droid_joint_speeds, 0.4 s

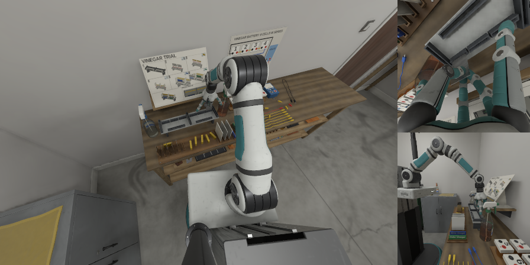R joints -4 44 88 1 39 -10, 700 50 167, 16 2 -99, 96 23 16, 0, tips 0 -6 145, 95 -31 143, 6 6 148, -6 6 148, -91 -30 145. Torso joints 788. Base. Head -5 58. Camera 12 181 892, 52 -5 -85, -9 -100 0

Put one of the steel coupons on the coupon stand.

[0.00, 0.00, 0.00, 0.00, 0.00, 0.00, 0.98, 0.000, -0.024, 0.009, -0.010, 0.002, 0.005, 0.022, 0.027, 0.017, -0.023, 0.026, 0.017, 0.000, 0.000, 0.000, 0.000, 0.000, 0.000, 0.000, 0.00, 0.00]
